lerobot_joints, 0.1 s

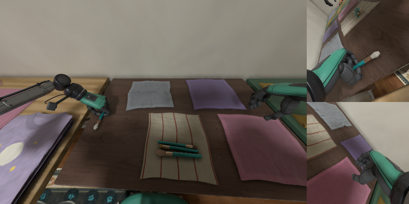R joints -32 73 61 130 84 -70 6, 446 -369 902, 0 -1 -100, 94 35 0, 35, tips 15 22 124, 21 72 125, 4 72 125, -12 73 122, -28 75 109. L joints 75 68 -70 90 117 -72 -81, 509 268 766, 1 0 -100, 5 100 0, 3, tips 18 -33 106, 18 -58 107, 6 -44 70, -10 -40 62, -21 -39 56. Torso joints 152. Base. Head 3 32. Camera 210 -19 1193, 68 6 -73, 5 -100 -3
{"right_j1.pos": -32.4, "right_j2.pos": 73.1, "right_j3.pos": 60.9, "right_j4.pos": 130.2, "right_j5.pos": 84.1, "right_j6.pos": -70.5, "right_j7.pos": 5.6, "right_grip.pos": 37, "right_thumb_x.pos": 14.7, "right_thumb_y.pos": 21.8, "right_thumb_z.pos": 124.2, "right_index_x.pos": 21.0, "right_index_y.pos": 72.4, "right_index_z.pos": 125.2, "right_middle_x.pos": 4.1, "right_middle_y.pos": 72.1, "right_middle_z.pos": 125.4, "right_ring_x.pos": -12.4, "right_ring_y.pos": 72.7, "right_ring_z.pos": 121.7, "right_little_x.pos": -27.5, "right_little_y.pos": 74.9, "right_little_z.pos": 109.0, "left_j1.pos": 75.2, "left_j2.pos": 68.1, "left_j3.pos": -70.4, "left_j4.pos": 90.5, "left_j5.pos": 117.1, "left_j6.pos": -71.6, "left_j7.pos": -80.7, "left_grip.pos": 3, "left_thumb_x.pos": 18.0, "left_thumb_y.pos": -33.3, "left_thumb_z.pos": 106.2, "left_index_x.pos": 18.4, "left_index_y.pos": -58.2, "left_index_z.pos": 107.3, "left_middle_x.pos": 5.9, "left_middle_y.pos": -43.9, "left_middle_z.pos": 69.7, "left_ring_x.pos": -9.9, "left_ring_y.pos": -40.3, "left_ring_z.pos": 61.9, "left_little_x.pos": -21.0, "left_little_y.pos": -39.3, "left_little_z.pos": 56.0, "t1.pos": 152.5, "forward.pos": 0.0, "left.pos": 0.0, "turn_left.pos": 0.0, "pan.pos": 3.0, "tilt.pos": 31.9}

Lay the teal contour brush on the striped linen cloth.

{"right_j1.pos": -32.4, "right_j2.pos": 73.1, "right_j3.pos": 60.9, "right_j4.pos": 130.2, "right_j5.pos": 84.1, "right_j6.pos": -70.5, "right_j7.pos": 5.6, "right_grip.pos": 37, "right_thumb_x.pos": 14.6, "right_thumb_y.pos": 21.5, "right_thumb_z.pos": 124.3, "right_index_x.pos": 20.9, "right_index_y.pos": 72.6, "right_index_z.pos": 125.4, "right_middle_x.pos": 4.1, "right_middle_y.pos": 72.0, "right_middle_z.pos": 125.5, "right_ring_x.pos": -12.4, "right_ring_y.pos": 73.0, "right_ring_z.pos": 121.7, "right_little_x.pos": -27.4, "right_little_y.pos": 75.2, "right_little_z.pos": 108.9, "left_j1.pos": 75.1, "left_j2.pos": 68.1, "left_j3.pos": -70.4, "left_j4.pos": 90.5, "left_j5.pos": 117.1, "left_j6.pos": -71.5, "left_j7.pos": -80.8, "left_grip.pos": 0, "left_thumb_x.pos": 18.5, "left_thumb_y.pos": -35.9, "left_thumb_z.pos": 105.1, "left_index_x.pos": 19.4, "left_index_y.pos": -54.2, "left_index_z.pos": 106.3, "left_middle_x.pos": 6.0, "left_middle_y.pos": -43.9, "left_middle_z.pos": 66.7, "left_ring_x.pos": -9.9, "left_ring_y.pos": -40.3, "left_ring_z.pos": 58.9, "left_little_x.pos": -21.0, "left_little_y.pos": -40.3, "left_little_z.pos": 54.0, "t1.pos": 152.4, "forward.pos": 0.0, "left.pos": -0.1, "turn_left.pos": 0.0, "pan.pos": 3.0, "tilt.pos": 31.9}
